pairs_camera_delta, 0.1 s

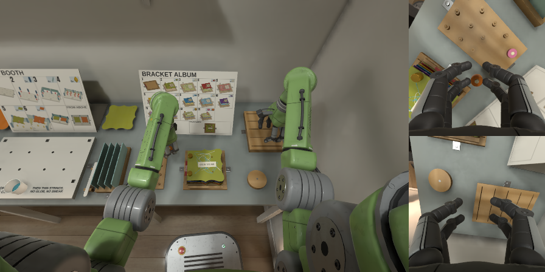R 253 -14 740, -9 56 83, -18 -83 54, 50, tips 19 -33 147, 18 33 147, -18 33 147, -18 -33 147. L -162 58 781, -14 62 77, -64 -65 41, 18, tips 18 17 146, 18 -17 147, -18 -19 147, -18 20 148. Base. Head -5 57. Camera 774, 0 -54 -84

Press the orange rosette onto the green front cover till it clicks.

R: position x=+0 y=+0 z=+0 grip=-1 thumb thumb_x=+0 thumb_y=+0 thumb_z=+0 index index_x=+0 index_y=+0 index_z=+0 middle middle_x=+0 middle_y=+0 middle_z=+0 ring ring_x=+0 ring_y=+0 ring_z=+0 | L: position x=+48 y=+20 z=-19 rotation rx=-0.6 ry=+9.8 rz=+15.2 grip=+1 thumb thumb_x=+0 thumb_y=+0 thumb_z=+0 index index_x=+0 index_y=-1 index_z=+0 middle middle_x=+0 middle_y=+3 middle_z=-1 ring ring_x=+0 ring_y=-4 ring_z=-1 | base forward=+0 left=+0 turn_left=+0.0
